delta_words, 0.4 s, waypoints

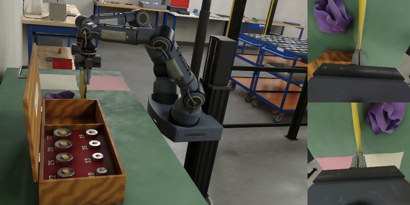R -303 470 1543, 0 100 0, -96 0 -29, 2. L -244 469 1350, 0 100 0, 96 0 29, 2. Base. Camera 616, 5 37 93, 99 -12 0

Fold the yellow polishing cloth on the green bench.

R left 8 near 2 tipaway 0 close 2 L left 8 near 2 tipaway 0 close 2 B500500500
